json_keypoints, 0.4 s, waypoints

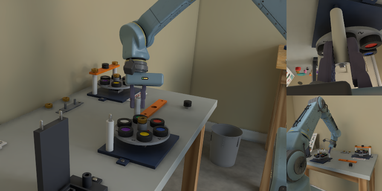R 562 178 81, -19 35 -92, -88 -48 -1, 16. Base. Camera 224 867 367, 39 -86 -32, -90 -43 5
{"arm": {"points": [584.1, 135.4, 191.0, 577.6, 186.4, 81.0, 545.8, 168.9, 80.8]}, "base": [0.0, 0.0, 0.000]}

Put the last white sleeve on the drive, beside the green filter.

{"arm": {"points": [582.5, 135.5, 175.8, 573.0, 184.7, 65.8, 547.5, 170.7, 65.6]}, "base": [-0.2, 0.0, 0.000]}
